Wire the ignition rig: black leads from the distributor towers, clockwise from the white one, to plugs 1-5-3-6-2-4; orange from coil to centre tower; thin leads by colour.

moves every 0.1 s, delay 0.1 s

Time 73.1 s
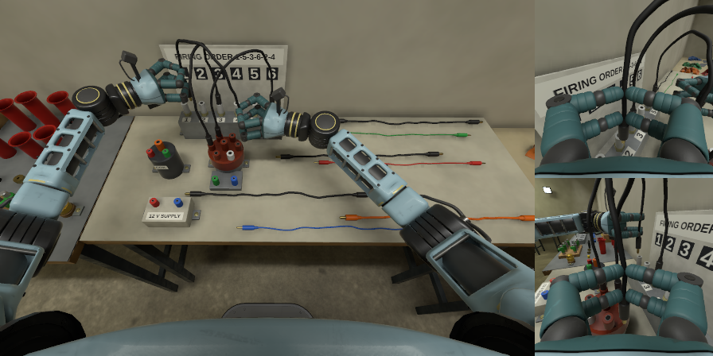C557 R480599362404503527527500596001t519493610i519510609m481509610r481492610e576599281 L451588385581501559559500419001t519509609i519492609m481491609r481510608e403590276 E500557

R480495502500493502500 L512508512
R486498501 L509505507
L506503503t500493495i500509493m500509493r500491493
L504500500500499500500t500495497i500507496m500506496r500494496
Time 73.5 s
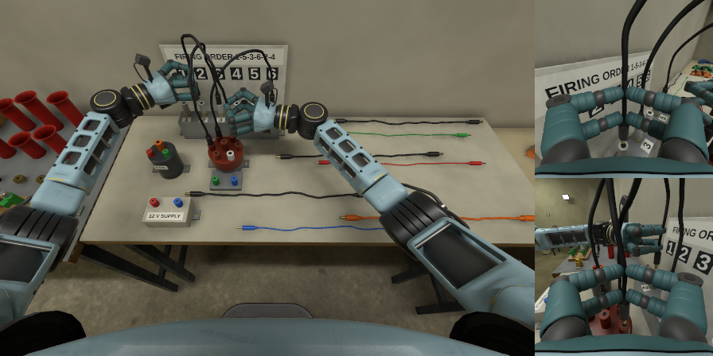C557 R473598363402501519519500598001t519493610i519510609m481509610r481492610e566596285 L455591390578500563563500422001t519509609i519492609m481491609r481510608e408591278 E500557

hold
hold
hold
hold
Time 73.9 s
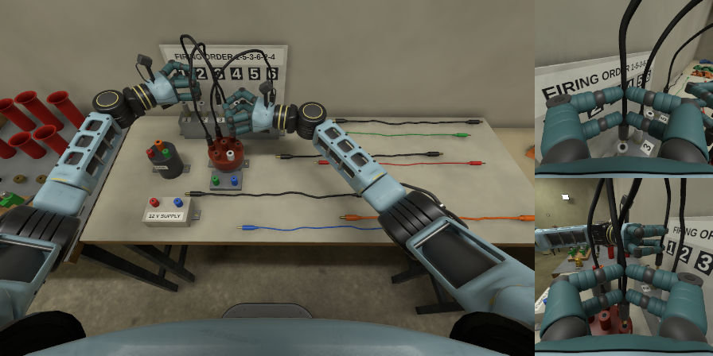C557 R473598363402501519519500598001t519493610i519510609m481509610r481492610e566596286 L455591390577500564564500423001t519509609i519492609m481491609r481510609e409592278 E500557

hold
R502499498
R503499498 L502498498
Le499497502
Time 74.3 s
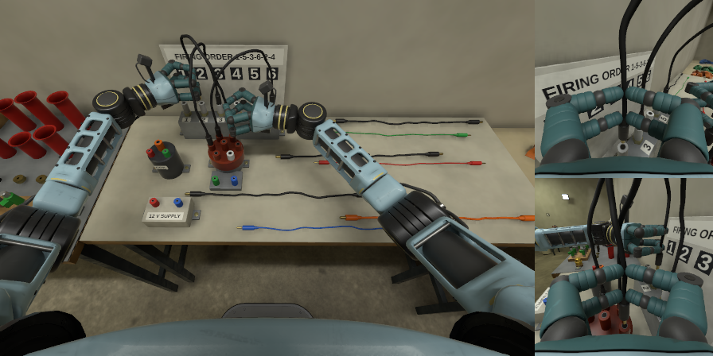C557 R473598363402501519519501598001t519493610i519510609m481509610r481492610e566596286 L455591390577500564564500423001t519509609i519492609m481491609r481510609e409592278 E500557

hold
hold
hold
R498503499501499500500 L500504499
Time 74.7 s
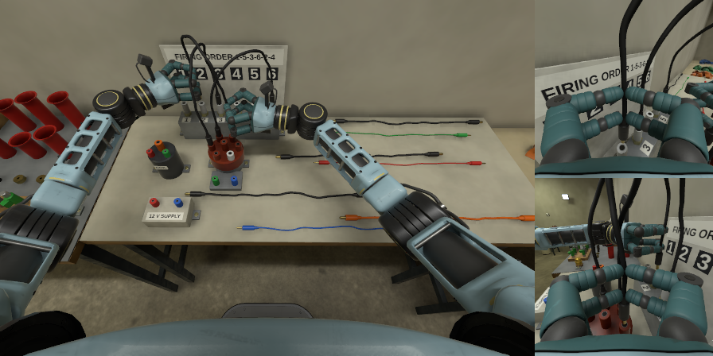C557 R473598363402501519519500598001t519493610i519510609m481509610r481492610e566596285 L456591390577500564564500423001t519509609i519492609m481491609r481510609e408591278 E500557

R496506499 L500507499501500501500
R496508499 L500509499
R498507500 L501507499
R500506499 L501506499
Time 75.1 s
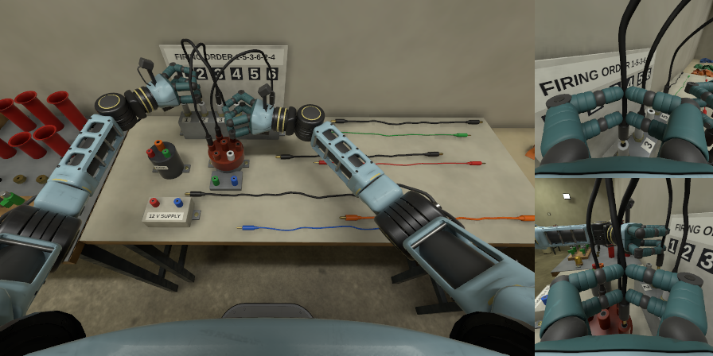C557 R472600363402501518518500598001t519493610i519510609m481509610r481492610e564596286 L455594390577500564564501423001t519509609i519492609m481491609r481510609e409592278 E500557

R501505499 L501505498
R502505498 L501504499
R502504498 L501504499
hold
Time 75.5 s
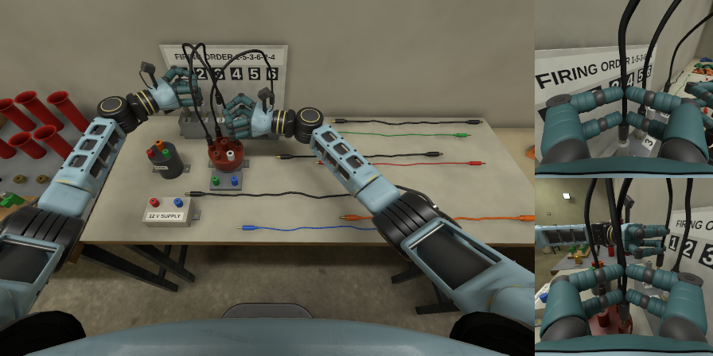C557 R472602363402501518518500598001t519493610i519510609m481509610r481492610e563596285 L455596390577500564564501423001t519509609i519492609m481491609r481510609e410592278 E500557

Li500507495m500507495r500493495
Lt500494496i500509494m500508494r500491494
Lt500493495i500510493m500510493r500490493
Lt500492494i500511491m500511491r500489491
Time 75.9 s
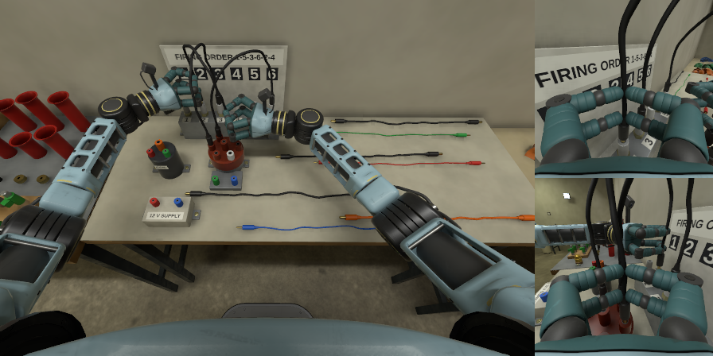C557 R472603363402501518518500598001t519493610i519510609m481509610r481492610e563596286 L455596391577500564564501423001t519509609i519492609m481491609r481510609e410592279 E500557

Lt500491493i500513490m500512490r500488490
Li500514489m500513489r500487490
R502504500 L500504500
R502509501 L500509501r500487490
R502514501 L500513502
R501517502 L500517503
